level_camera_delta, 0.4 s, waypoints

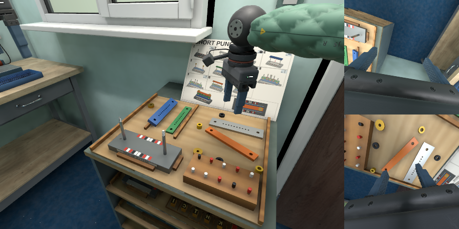R 174 273 452, 0 100 -1, -16 1 99, 64. L -430 107 473, 0 100 0, -93 0 37, 110. Base. Camera 431, -2 56 83, 100 3 0

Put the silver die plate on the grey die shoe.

R539568552501550499500 L500500500500500500500 B500500500
